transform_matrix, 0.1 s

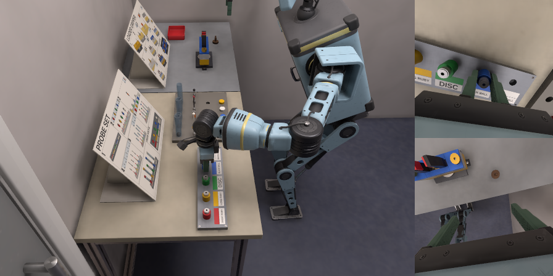R 380 -441 217, 0 0 -100, 0 -100 0, 110. L 511 456 17, 1 0 -100, 8 -100 0, 26. Base. Camera 516 1237 935, -1 -71 -70, -100 2 0
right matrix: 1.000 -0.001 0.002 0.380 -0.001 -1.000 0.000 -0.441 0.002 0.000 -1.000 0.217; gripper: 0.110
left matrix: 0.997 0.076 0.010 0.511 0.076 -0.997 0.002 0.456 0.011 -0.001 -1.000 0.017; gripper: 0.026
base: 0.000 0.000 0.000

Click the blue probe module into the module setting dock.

right matrix: 1.000 -0.001 0.002 0.380 -0.001 -1.000 0.000 -0.441 0.002 0.000 -1.000 0.218
left matrix: 0.997 0.076 0.004 0.510 0.076 -0.997 0.001 0.456 0.004 -0.001 -1.000 0.017; gripper: 0.000
